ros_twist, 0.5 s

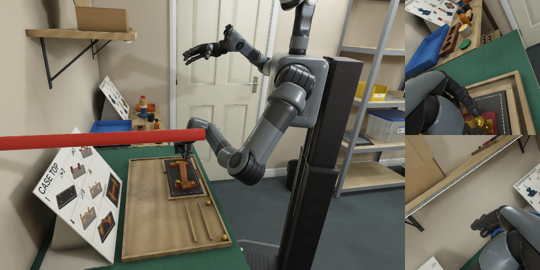R 461 -119 1329, 35 85 -40, 91 -40 -5, 96, tips 17 -13 122, 29 106 123, 6 107 125, -18 107 121. L 474 3 878, 0 1 -100, -77 64 1, 5, tips 17 -32 123, 25 -61 125, 6 -45 64, -14 -43 56. Base. Camera 218 1036 1440, 15 -91 -38, -98 -19 5

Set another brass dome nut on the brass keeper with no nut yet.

right_twist: {linear: {x: 0.000, y: 0.000, z: 0.000}, angular: {x: 0.00, y: 0.00, z: 0.00}}
right_gripper: {position: 0.096}
right_thumb: {thumb_x: 0.000, thumb_y: 0.000, thumb_z: 0.000}
right_index: {index_x: 0.000, index_y: 0.000, index_z: 0.000}
right_middle: {middle_x: 0.000, middle_y: 0.000, middle_z: 0.000}
right_ring: {ring_x: 0.000, ring_y: 0.000, ring_z: 0.000}
left_twist: {linear: {x: -0.001, y: -0.001, z: -0.014}, angular: {x: 0.00, y: 0.00, z: 0.00}}
left_gripper: {position: 0.000}
left_thumb: {thumb_x: 0.000, thumb_y: 0.000, thumb_z: 0.000}
left_index: {index_x: 0.000, index_y: 0.000, index_z: 0.000}
left_middle: {middle_x: 0.000, middle_y: 0.000, middle_z: 0.000}
left_ring: {ring_x: 0.000, ring_y: 0.000, ring_z: 0.000}
cmd_vel: {linear: {x: 0.000, y: 0.000}, angular: {z: 0.000}}
